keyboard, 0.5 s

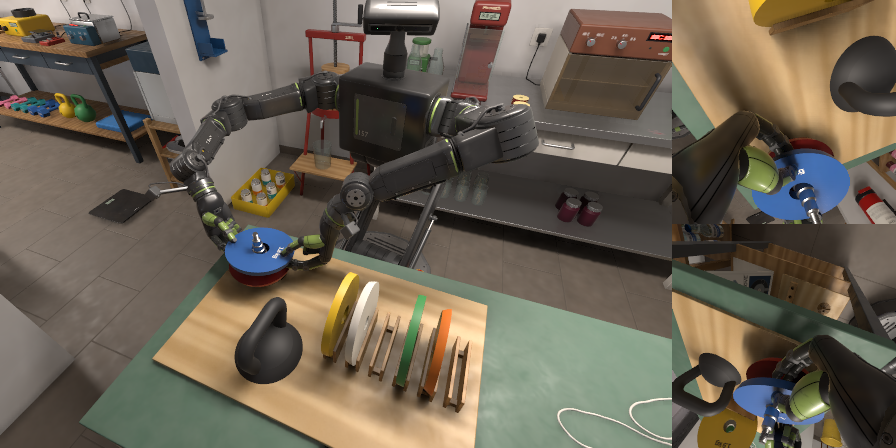R -250 555 544, 71 11 -70, -13 99 2, 12, tips 14 30 124, 25 57 126, 6 57 126, -10 44 56, -22 42 51. L -113 558 505, -95 31 -5, -31 -94 12, 14, tips 17 -33 124, 22 -62 126, 6 -62 126, -10 -43 56, -22 -42 51. Base. Camera 637, -1 67 74, 100 1 0

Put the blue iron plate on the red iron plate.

R> a20 r19 w29 x2 L> d34 r21 w8 x8 thumb -2 -1 0 index 1 1 0 middle 0 2 0 ring 0 3 8 little 0 2 7
